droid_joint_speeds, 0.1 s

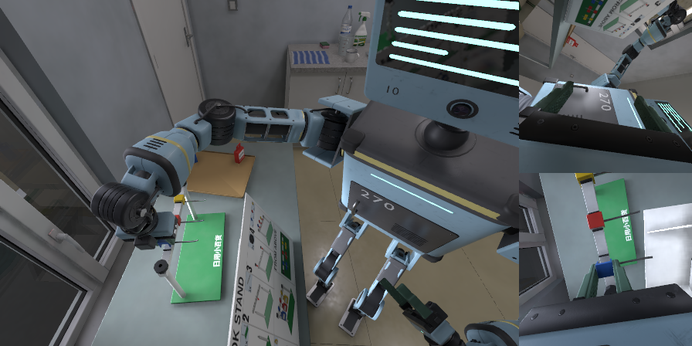R joints 128 44 -106 68 -82 102 156, 566 -400 239, -15 -14 -98, -72 70 1, 26. L joints 3 34 -17 123 -49 67 19, 234 85 135, -12 -95 28, 42 21 89, 110. Torso joints 449. Base. Camera 614 -8 773, -51 -49 -71, -67 74 -3

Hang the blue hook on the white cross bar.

[-0.01, 0.06, 0.00, 0.10, -0.03, -0.06, 0.05, 1.00, 0.00, 0.00, 0.00, 0.00, 0.00, 0.00, 0.00, 0.00, 0.000, 0.000, 0.000, 0.00]
